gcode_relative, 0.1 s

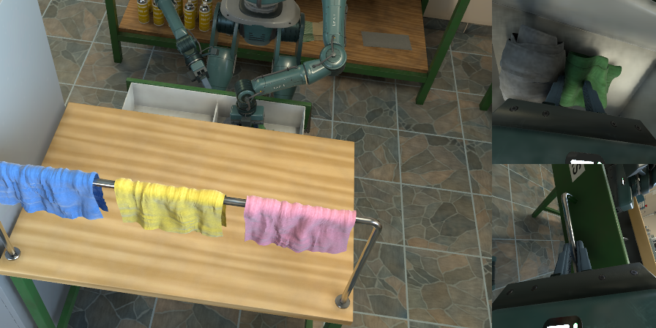R 283 -131 696, 68 57 -46, 56 0 83, 12. L 429 26 678, 0 16 -99, 1 99 16, 36. Base. Camera 1755 58 2210, -61 -2 -79, -11 99 7

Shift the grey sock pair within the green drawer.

T1 G91 G1 X0.0 Y0.0 Z0.0 A0.0 B0.0 C0.0 S0.2
T2 G91 G1 X0.0 Y1.2 Z-0.1 A0.0 B0.0 C0.0 S32.0
